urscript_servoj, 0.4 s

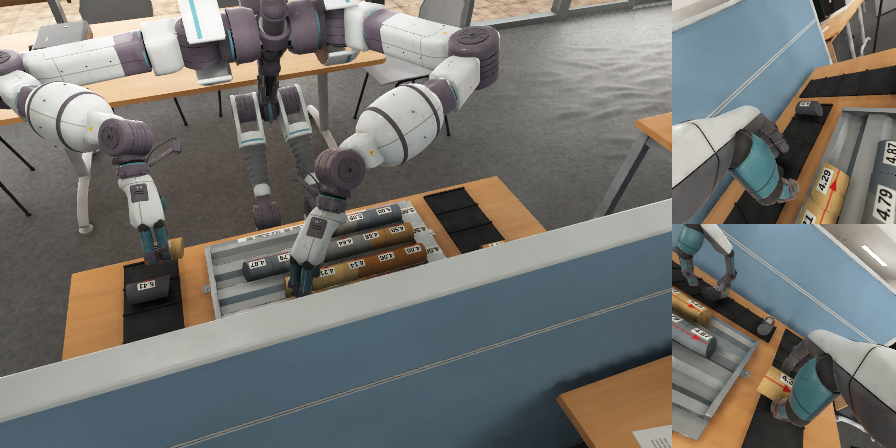R joints 112 88 -82 132 53 -61 56, 620 -396 108, 10 -1 -99, 99 -4 10, 41, tips 22 29 153, 29 91 155, 5 91 155. L joints 131 26 -105 97 65 -44 47, 813 -106 95, 8 -6 -100, -79 61 -10, 49, tips 22 -23 153, 30 -92 155, 6 -93 155. Torso joints 339. Base. Camera 1406 -233 873, -67 21 -71, 31 95 -1
servoj([1.9613, 1.5441, -1.4319, 2.3081, 0.9222, -1.0571, 0.9820]) # right
rq_move(167) # right
set_thumb([0.022, 0.029, 0.153]) # right
set_index([0.029, 0.091, 0.155]) # right
set_middle([0.005, 0.091, 0.155]) # right
servoj([2.2937, 0.4491, -1.8264, 1.6883, 1.1402, -0.7740, 0.8281]) # left
rq_move(149) # left
set_thumb([0.022, -0.023, 0.153]) # left
set_index([0.030, -0.092, 0.155]) # left
set_middle([0.006, -0.093, 0.155]) # left
set_torso([0.339])
set_base([0.000, 0.000, 0.0000])

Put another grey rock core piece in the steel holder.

servoj([2.0214, 1.3760, -1.4747, 2.2721, 0.8774, -1.1467, 1.0741]) # right
rq_move(198) # right
set_thumb([0.024, 0.058, 0.145]) # right
set_index([0.030, 0.072, 0.150]) # right
set_middle([0.006, 0.081, 0.152]) # right
servoj([2.2145, 0.4492, -1.7356, 1.4736, 1.6639, -0.6856, -0.0238]) # left
rq_move(150) # left
set_middle([0.006, -0.093, 0.154]) # left
set_base([0.000, 0.000, -0.0003])
